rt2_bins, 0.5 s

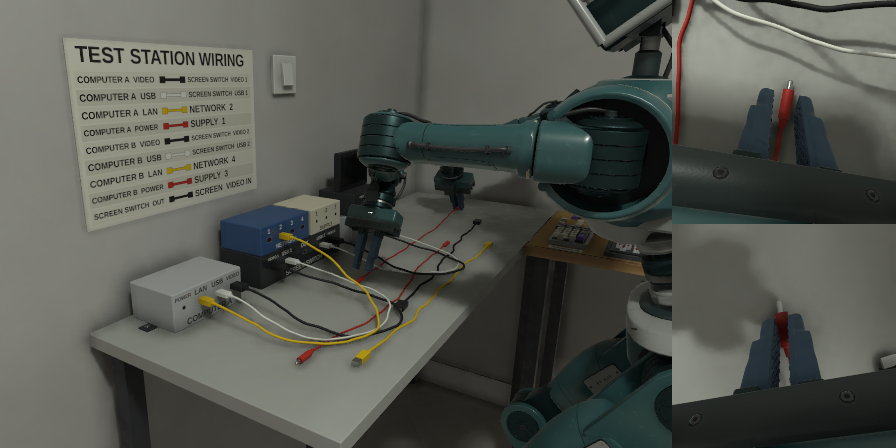R 507 -543 32, -2 -50 -86, -100 3 1, 9. L 480 106 40, -3 51 -86, 100 5 -1, 19. Base. Camera -21 1003 420, 52 -81 -27, -84 -54 1

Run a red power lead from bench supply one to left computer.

0 128 127 128 128 128 128 255 131 130 108 128 128 128 212 128 128 128
